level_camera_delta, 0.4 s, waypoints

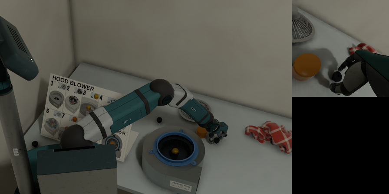R 392 1546 1372, 0 100 0, 86 0 52, 24, tips 15 19 124, 15 73 125, 6 44 75. Base. Camera 1569, 3 68 73, 100 -4 0

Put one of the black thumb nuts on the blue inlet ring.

R500499500500500500493t500505500i499496500m500500500 B500500500
